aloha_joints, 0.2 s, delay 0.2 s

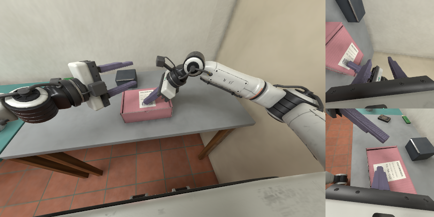R joints 67 34 -66 103 -98 63 -13, 498 16 100, 18 64 -74, 96 -28 -1, 0. L joints 115 58 -126 132 -10 -26 30, 513 60 236, 70 -68 -22, 31 1 95, 60. Torso joints 300. Base. Camera 146 -10 464, 63 -9 -77, -14 -99 0
[2.014, 1.010, -2.193, 2.307, -0.166, -0.449, 0.531, 0.47, 1.169, 0.598, -1.156, 1.790, -1.705, 1.093, -0.221, 0.00, 0.300, 0.000, 0.000, 0.000]

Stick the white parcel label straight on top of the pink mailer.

[2.013, 1.010, -2.192, 2.307, -0.167, -0.449, 0.532, 0.47, 1.298, 0.629, -1.097, 1.755, -1.563, 1.198, -0.247, 0.31, 0.300, 0.000, 0.000, 0.000]
